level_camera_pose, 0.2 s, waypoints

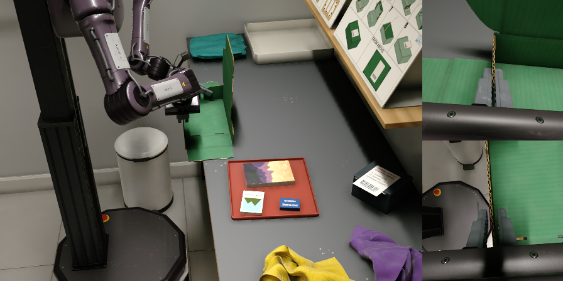R -133 1017 1584, -4 87 50, 100 0 9, 13. L -50 1029 1776, 83 54 11, 12 2 -99, 2. Base. Camera 1870, -2 57 82, 100 4 0
R467754646496587550600500509013 L488757694583554511512502401002 B500500500

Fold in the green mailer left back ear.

R467754646495587550600500509013 L487759694584553511511504401000
